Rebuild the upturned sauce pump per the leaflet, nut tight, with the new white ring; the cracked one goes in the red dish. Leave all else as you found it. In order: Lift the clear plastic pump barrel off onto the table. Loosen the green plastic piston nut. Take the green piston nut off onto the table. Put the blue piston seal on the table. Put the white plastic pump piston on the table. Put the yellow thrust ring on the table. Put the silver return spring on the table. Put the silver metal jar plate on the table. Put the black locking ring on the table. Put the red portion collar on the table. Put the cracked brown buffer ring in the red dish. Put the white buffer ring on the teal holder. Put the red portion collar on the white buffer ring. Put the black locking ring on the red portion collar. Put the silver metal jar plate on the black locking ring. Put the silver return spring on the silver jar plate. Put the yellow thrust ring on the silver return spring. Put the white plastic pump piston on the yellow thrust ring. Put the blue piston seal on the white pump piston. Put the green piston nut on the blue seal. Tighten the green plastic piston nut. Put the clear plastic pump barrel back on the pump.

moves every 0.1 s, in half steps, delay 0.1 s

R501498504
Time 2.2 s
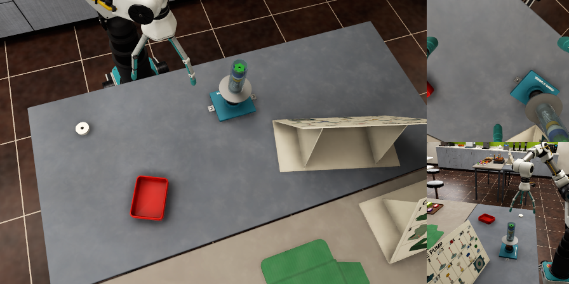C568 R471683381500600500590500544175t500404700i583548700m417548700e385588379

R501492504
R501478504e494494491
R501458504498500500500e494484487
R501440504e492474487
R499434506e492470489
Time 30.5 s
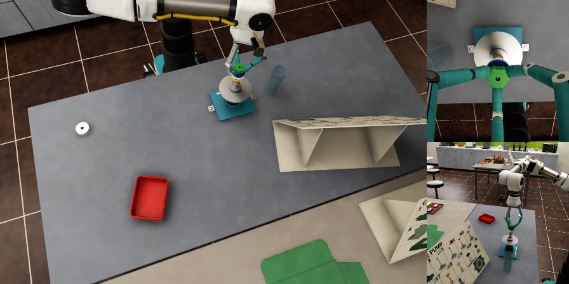C568 R525689386500600500401500511022t500483699i515509700m484509699e437608374

R500498502500362500500
R500498502500362500500
R501498504500362500500
R500498502500362500500
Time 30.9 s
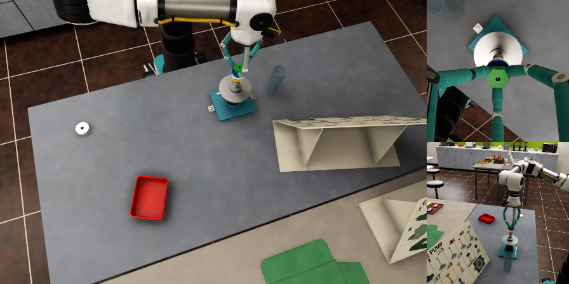C568 R525689386500600500431500428022t500483699i515509700m484509699e437613372

R500498502498362500500
R500498502498364500500i489491496e499522494
R500498502500364500500
R500498502500362500500t500511496i488491495m514494495
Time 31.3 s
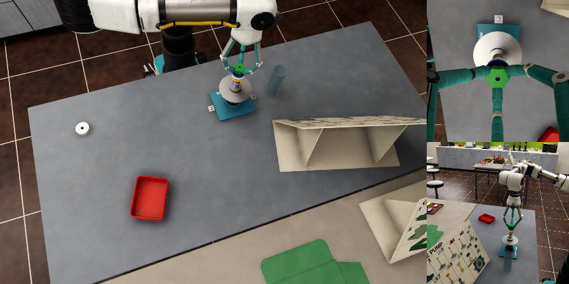C568 R525689386500600500495500400022t500483699i515509700m484509699e438616371

R500498502500362500500t500510497m513494496e499516496
R501498504500362500500
R501498504500362500500
R501498504500370500500
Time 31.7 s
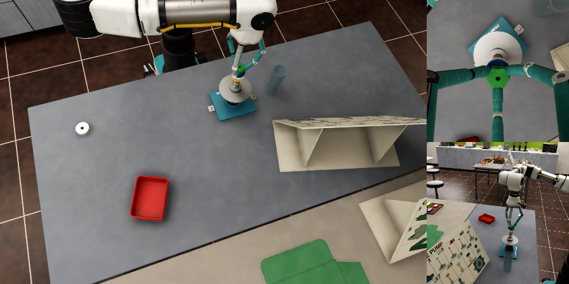C568 R525689386500600500569500428022t500483699i515509700m484509699e438619370

R500498502500408500500
R501498504498452500500
hold
hold
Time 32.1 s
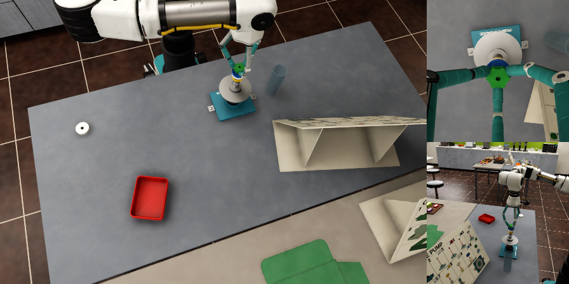C568 R525689386500600500595500470022t500483699i515509700m484509699e438622370

hold
Rt500508498i491493497m509495497
Rt500503499i497498499m503498499
R500498502500502500500t500499500i501500500m499500500
R502498502500510500500t500499500i501501500m499501500
R502498502500546500500t500498500i501501500m499501500
R503498504500588500500t500498500i502501500m498501500e496484503
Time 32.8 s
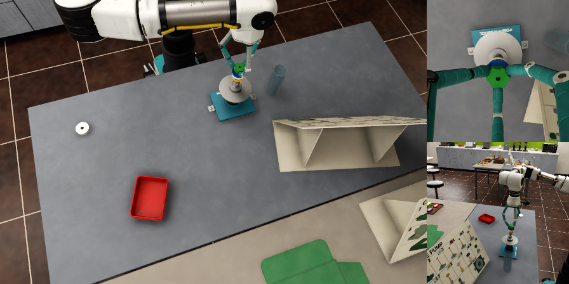C568 R525689386500600500594500467026t500481699i517510700m483510699e438622370

R501498504500618500500t500494500i505503500m495503500
R501498504500632500500t500491500i508506499m493504500
R500498502500634500500t500491500i506504499
R500498502500636500500t500497500i503502500
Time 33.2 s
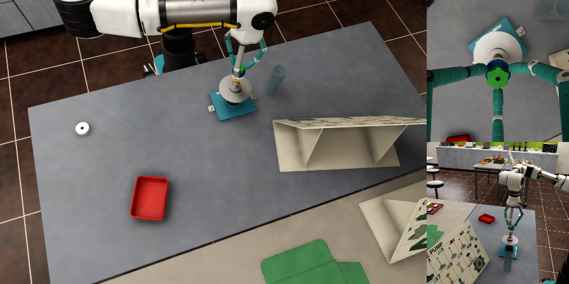C568 R525689386500600500561500421038t500474700i522513700m478513699e438619370

R500498502500634500500e492482503
R501498504500634500500i499499500
R501498504500636500500t500501500
R503498504500636500500
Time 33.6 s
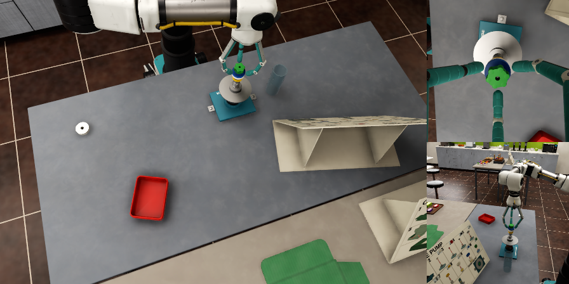C568 R525689386500600500486500401045t500471700i525515700m475515700e438616371

R502498502500636500500e493478505
R500498502500634500500
R501498504500634500500
R501496504500634500500
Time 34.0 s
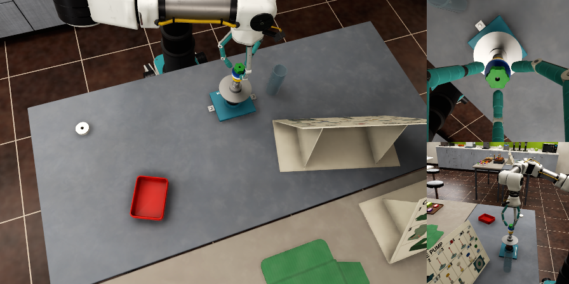C568 R525689386500600501419500441044t500472700i525514699m475515700e438612372

R501498504500636500500
R501498504500636500500e497474509
R500498502498636500500
R503498504500636500500
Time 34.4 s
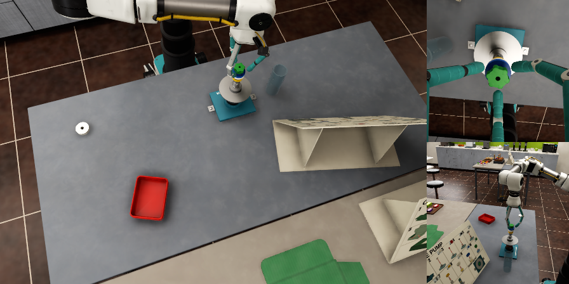C568 R525689386500600501402500517044t500472700i525514699m475515700e437609373

R502498502500634500500
R500498502500634500500e500472512
R500496502500634500500
R501498504500636500500
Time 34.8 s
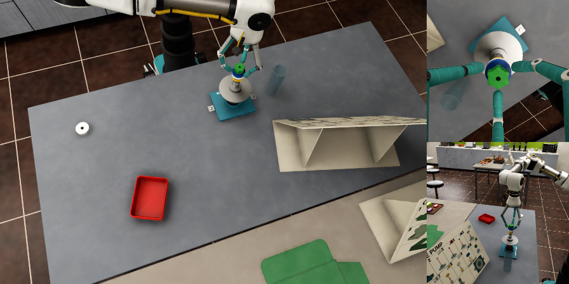C568 R525689386500600500444500583044t500472700i525514699m475515700e438604375

R501498504500636500500
R500498502500636500500e503468516
R500498502500634500500
R503498504500628500500t500503500i498499500m502498500
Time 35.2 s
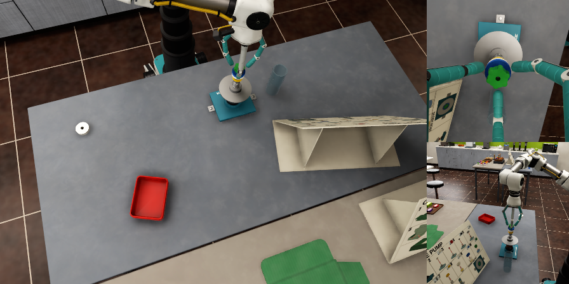C568 R525689386500600500521500598044t500472700i525514699m475515700e438598378

R501498504500592500500t500509500i493496500m507496500
R500498502500550500500t500512500i490494500m510494500
R500498502t500511500i490494500m511494500
R501498504500498500500t500503499i496498499m504498499
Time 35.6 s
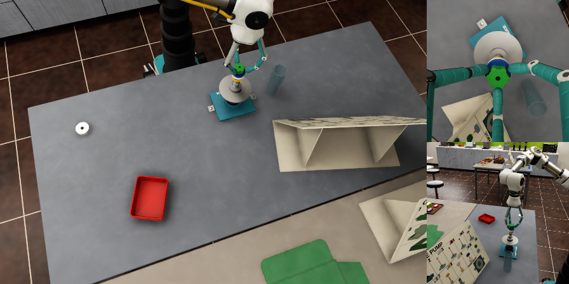C568 R525689386500600500572500570029t500480700i518510699m481511700e439594381

R503498504500456500500t500506497i492496496m507496496
R503498504500412500500t500508496i489494495m510494495e496524487
R502498502500382500500i490494496m510495496
R502496502500368500500t500509497i489493496m512495496
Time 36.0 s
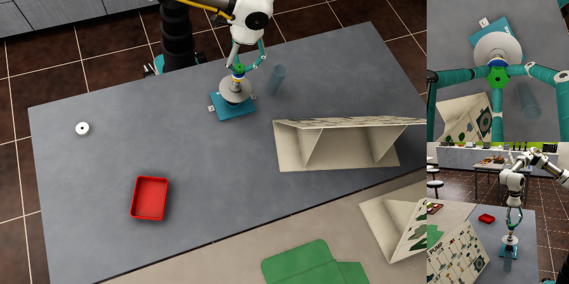C568 R525689386500600500557500582023t500482699i516509699m484508699e439595380

R503496504500366500500
R501496504500364500500t500509497i488493496m512494496
R501496504498364500500e496528487
R501496504498364500500t500510497i487492495m513493495
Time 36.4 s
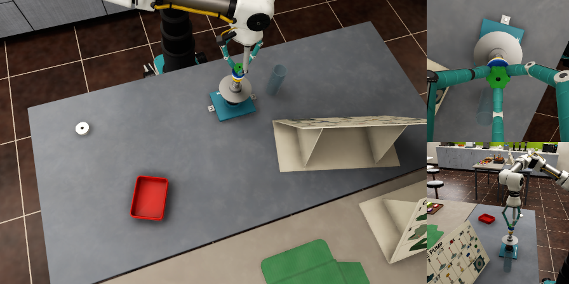C568 R525689386500600500482500598023t500483698i516509699m485509699e438601376

R501496504498364500500t500508498i490493497m510495497
R501496504500364500500t500507498i491494497m510496497
R501496504500364500500
R501496504500364500500e498526490
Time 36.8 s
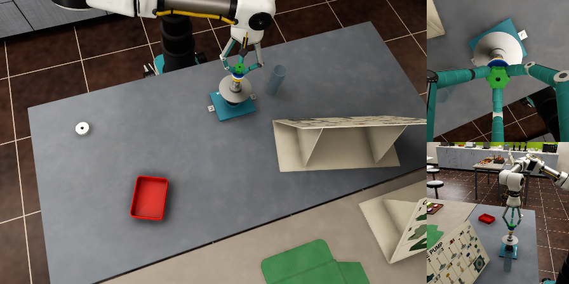C568 R525689386500600500417500555023t500483699i516509699m484509699e438606374

R501496504500364500500
R501496504500364500500
R500496502500364500500
R500496502500364500500e497524492
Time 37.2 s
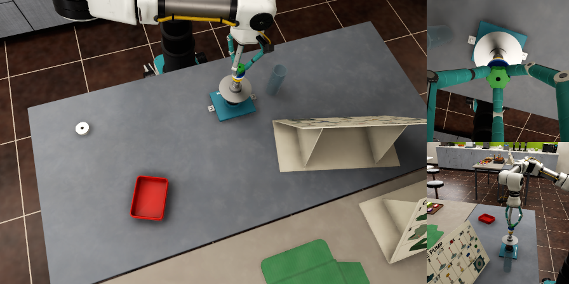C568 R525689386500600500402500478023t500483699i516509699m484509699e438611373

R500496502500364500500
R500496502500364500500
R500496502500364500500
R500496502500364500500e497518494
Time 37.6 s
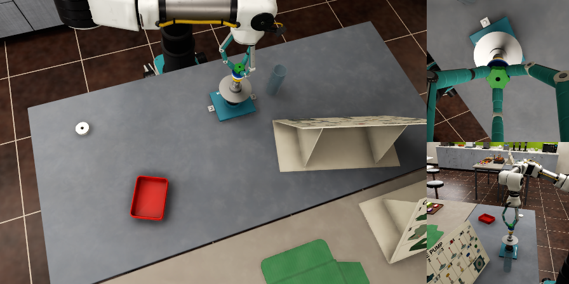C568 R525689386500600500448500414023t500483699i516509699m484509699e438615372

R500496502500364500500
R501496504500364500500i490493496
R500496502500364500500t500509497i488492495m512495496
R500496502500364500500t500507498i491494496m509496497
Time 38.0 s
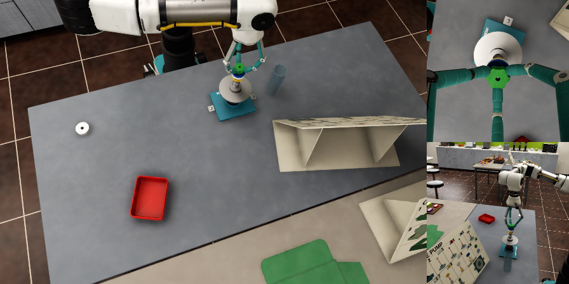C568 R525689386500600500526501403023t500483699i516509699m484509699e438618371

R500496502500364500500e497514496
R501496504500370500500
R501496504500408500500
hold
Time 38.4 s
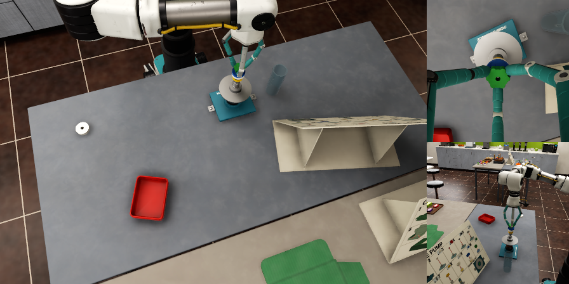C568 R525689386500600500587500451023t500483699i516508698m485509699e438621370

R500496502500484500500
hold
hold
hold
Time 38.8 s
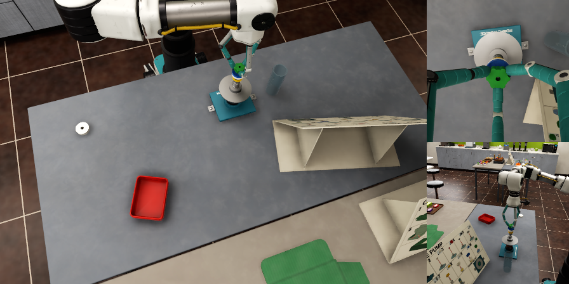C568 R525689386500600500596500471023t500483699i516509698m485509699e438622370

hold
Rt500505499i493495498m507496498
Rt500502499i497498499m502499499
R501496504498502500500t500499500i501500500m499500500
R501498504498510500500t500499500i501501500m499501500
R501498504500546500500t500498500i501501500m498501500
R501498504500588500500t500498500i502501500m498501500
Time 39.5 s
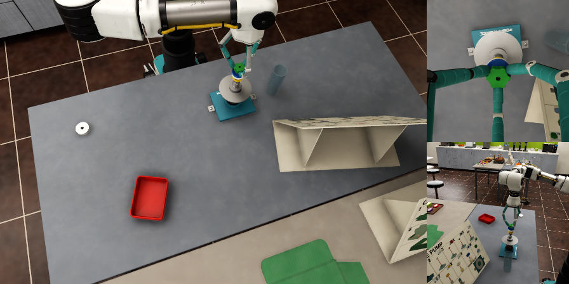C568 R525689386500600500594500467026t500481699i518509699m484510699e438621370

R502498502500620500500t500494500i505503500m494503500
R502498502500632500500t500492500i505504500m493503500e494482503
R503498504500634500500t500493500i504504500m494503500
R501498504500636500500t500497500m497501500
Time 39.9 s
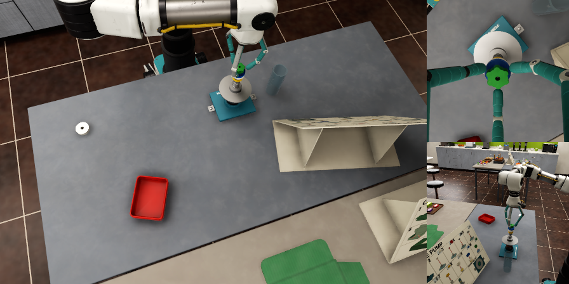C568 R525689386500600500553500415041t500473699i523513699m477513699e438620370

R501498504500636500500
R500498502500636500500e492482503
R500498502500636500500m501500500
R501498504500636500500
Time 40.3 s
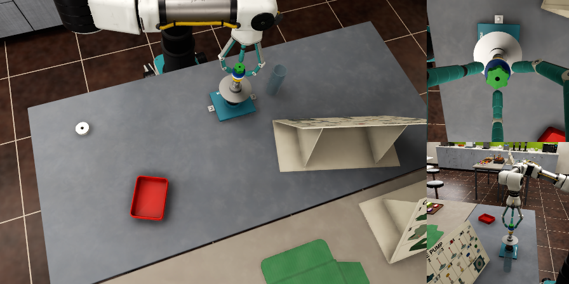C568 R525689386500600501475500403045t500471699i525514699m475514699e438616371

R501498504498636500500
R501498504498636500500e497478507
R501498504500636500500t500500501
R501498504500636500500
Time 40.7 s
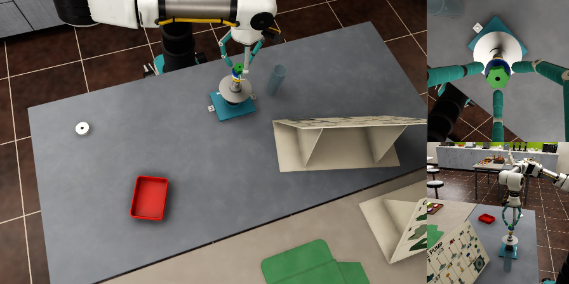C568 R525689386500600500413500451044t500471699i525514699m476514699e438613372

R500498502500636500500e495476507
R502498502500636500500
R500496502500634500500
R501498504500634500500
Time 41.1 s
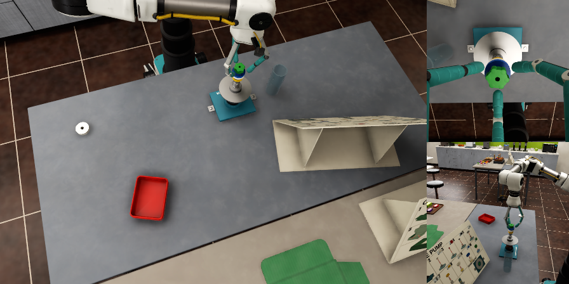C568 R525689386500600500404500529044t500471700i525514699m476514699e437608373

R501498504500636500500e500470512
R501498504500636500500
R503496504500636500500
R502498502500636500500
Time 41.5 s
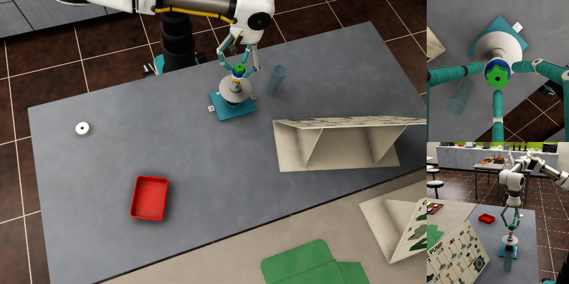C568 R525689386500600500454500589044t500471700i525514699m476514699e438603375

R500498502500636500500
R500498502500636500500e503468516
R501496504500636500500
R501498504500628500500t500504500i499499501m502499501
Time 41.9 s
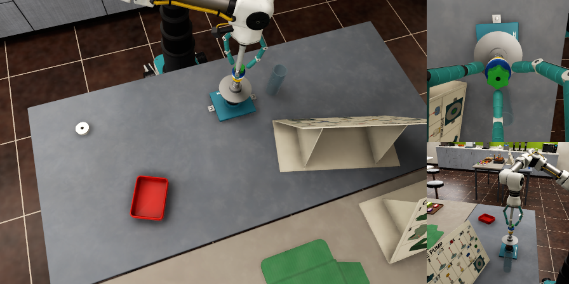C568 R525689386500600500533500594044t500471700i525514699m476514699e438598378

R501498504500592500500t500509500i494496501m506496501
R500498502500550500500t500513499i490494500m510494500
R500498502t500507500i489494500m510494500
R500498502500498500500t500501500i495497500m505497500
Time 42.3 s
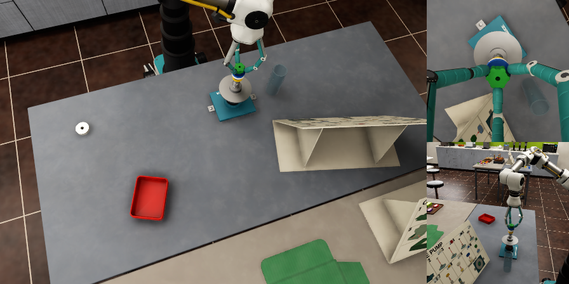C568 R525689386500600500574500567026t500481700i517510700m483510700e439594380

R503498504500456500500t500503499i497498499m503498499
R501500504500412500500t500509497i491495496m509495496
R500500502500380500500t500514495i485491493m516492493e495532483
R500498502500368500500t500516495i484489493m519491493
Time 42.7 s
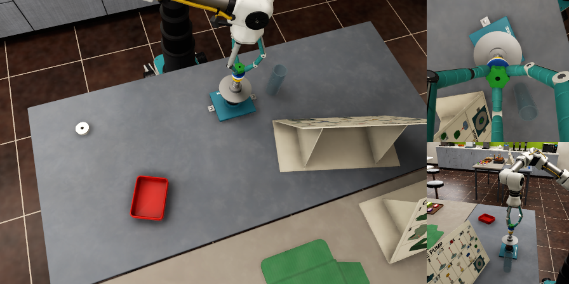C568 R525689386500600500551500586023t500482699i515510700m484508700e439596379

R503498504498364500500m518491493
R501496504498364500500t500514496i485488494
R501498504500364500500
R501498504500364500500
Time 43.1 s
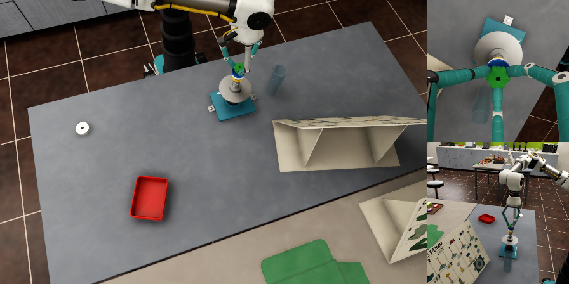C568 R525689386500600500474500597022t500483699i515509699m485508699e438601377

R501498504500364500500e498528488
R501496504498364500500
R501496504498362500500
R500498502500362500500i485487494
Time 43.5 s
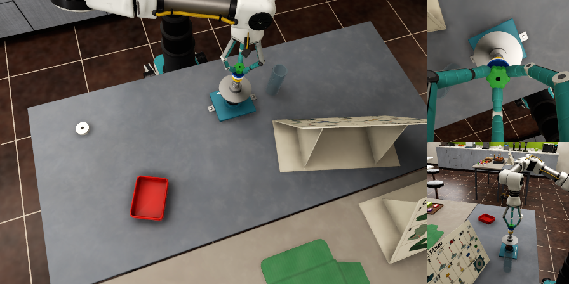C568 R525689386500600500412500548022t500483699i515509699m485508699e438606374

R500498502500362500500
R500498502500364500500e496528490
R500498502498364500500
R500498502500364500500
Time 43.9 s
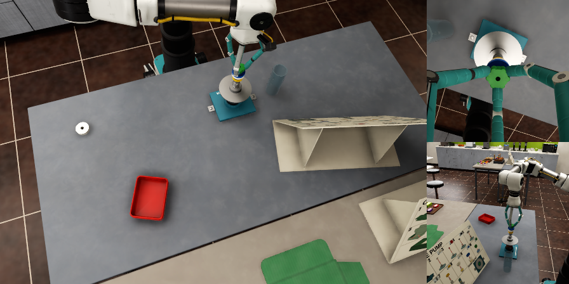C568 R525689386500600500405500469022t500483699i515509699m485508699e437611373

R500498502500364500500e501522494
R500496502500364500500
R500496502500362500500
R500498502500362500500
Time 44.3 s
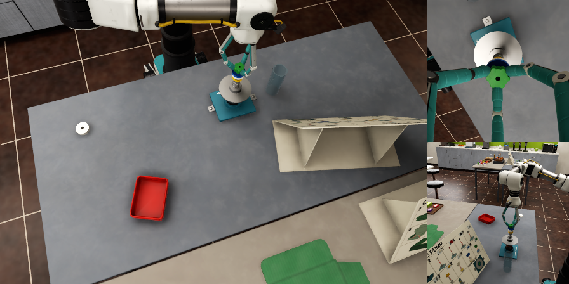C568 R525689386500600500456500410022t500482699i515509699m485508699e438615372

R502498502500362500500i486487493e499522494
R501498504500364500500
R503496504500364500500
R503496504500364500500e499516496
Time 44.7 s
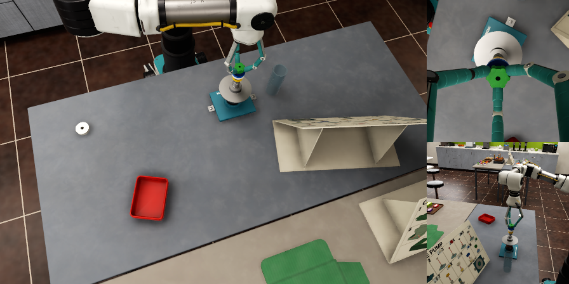C568 R525689386500600500535500406022t500482699i515508699m486508699e438618371

R501498504500364500500
R501498504498370500500i484488493m515490494
R501494504500408500500
R503490504500450500500
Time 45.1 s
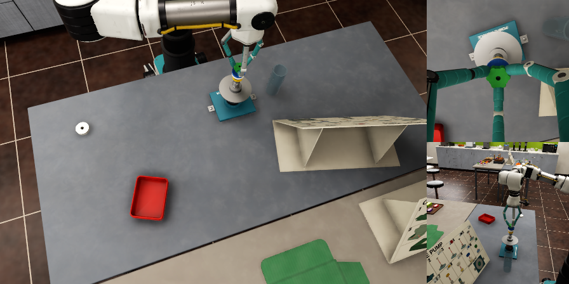C568 R525689386500600500591500459022t500482699i516508699m487509699e438621370

hold
Rm514489494
hold
hold
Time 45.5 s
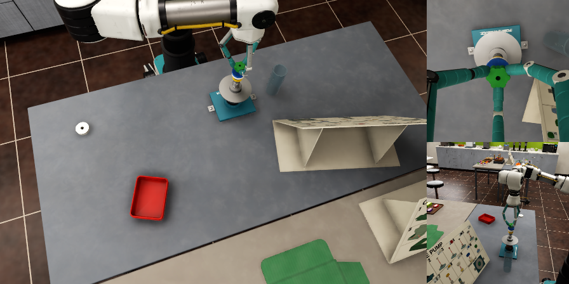C568 R525688386500600500596500471022t500482699i516508699m486509699e438622370

R501480504
R499464504
R490448504
R478444502498504500500
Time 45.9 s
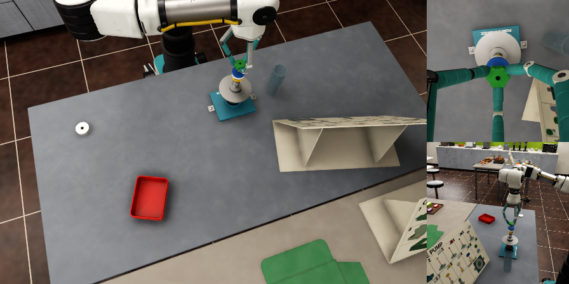C568 R525684386500600500596500471022t500482699i516508699m486508699e438621370

R454454502500516500500i483489493m513489494e451476500
R431472502500530500500
R411488503500540500500
R401498503500544500500
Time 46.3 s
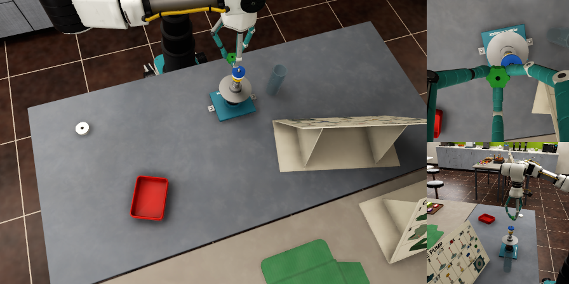C568 R517677386500600500592500461022t500482699i516508699m486508699e432616370

R399512502500546502500
R403526501500546502500
R411546503500544502500e406522506
R423562503500544502500
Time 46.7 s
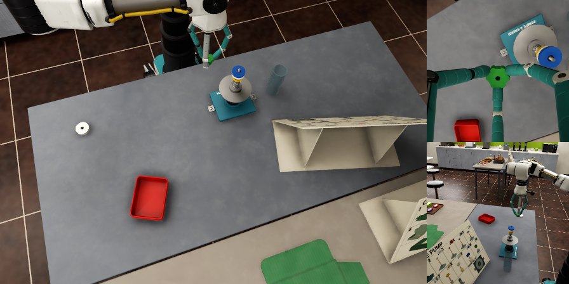C568 R498681386500600500576499435022t500482699i515508699m486508699e411619371

R438578503500544502500
R452588502500546500500
R462596503502546500500i484488493m513488494
R472600503500546500500
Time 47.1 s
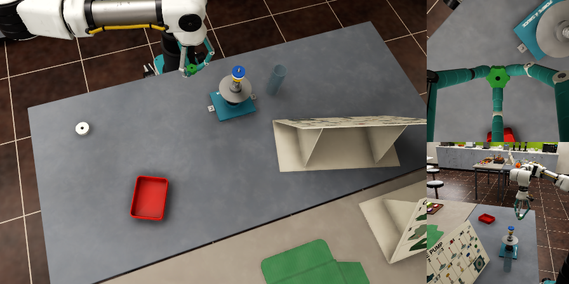C568 R489694386500600500559500419022t500482699i515508699m486508699e402623371

R480602503500544502500e476542500
R488602502500544500500
R492602503500544500500
R497604505500546500500
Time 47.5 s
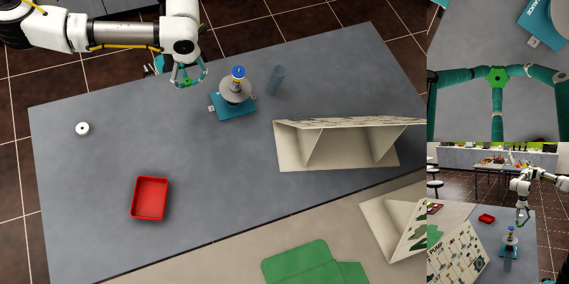C568 R485714386500600500532501405022t500482699i515508699m485507699e398633371

R499602504500546500500
R500600502498542500500
R500586502498530500500t500515495i485488494m513489495
R500570502e504530499
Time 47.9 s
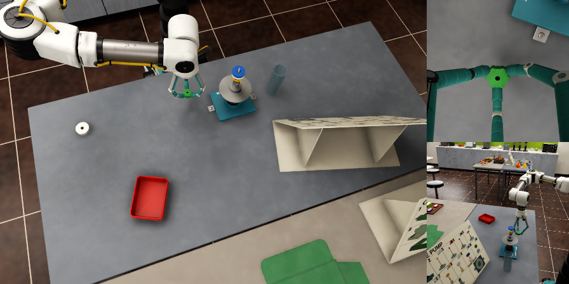C568 R484732386499600500508501400022t500482699i515508699m485507699e400641370

R502548502
R501532504t500511496i489491496m510492496
R501518504500500498500t500504499i496497499m504497499
Rt500499500i501500500m499500500
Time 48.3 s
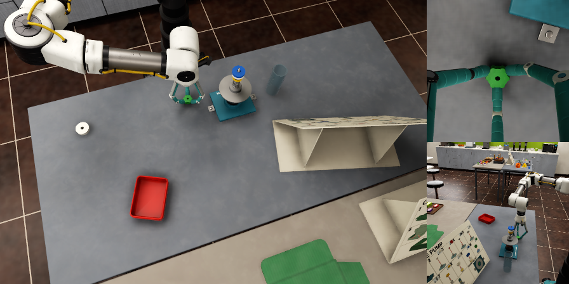C568 R485739386499600500505500400022t500482699i515508699m485508699e401644370

Rt500499500i501501500m499501500
Rt500498500i501501500m498501500
Rt500498500i502501500m498501500
Rt500495500i505503500m495503500
Rt500490500i509506500m490506500
